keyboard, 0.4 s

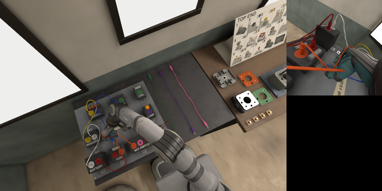R -231 864 84, 13 94 -31, -89 -3 -45, 7, tips 21 26 90, 15 54 91, 6 36 62. Base. Camera 901, -6 93 36, 100 6 0

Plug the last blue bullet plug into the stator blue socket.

> d4 f5 s5 i2 e2 j2 z4 thumb -3 -1 0 index 0 1 0 B 1 0 0.0
